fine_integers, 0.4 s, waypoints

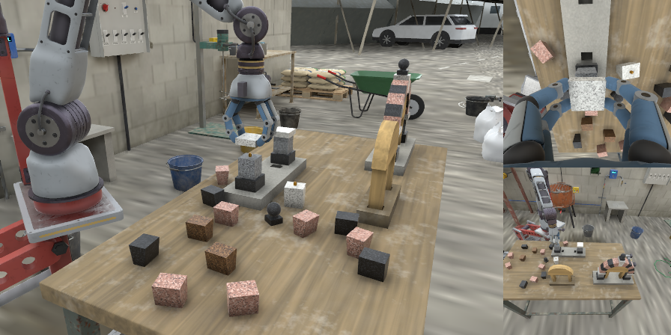R 682 -269 159, 0 0 -100, 49 -87 0, 47, tips 18 -31 146, 18 32 146, -18 32 146, -18 -31 146. Base. Camera 174 -1028 423, 52 78 -35, 83 -56 0
68240,-26917,15945,-30341,-8035,31,4707,1830,-3100,14582,1842,3207,14613,-1842,3183,14606,-1842,-3130,14584,0,0,0

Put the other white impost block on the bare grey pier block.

68236,-26761,14489,-30340,-8035,35,3216,1831,52,13349,1842,-1199,12616,-1842,-1206,12590,-1842,1225,12539,13,5,0
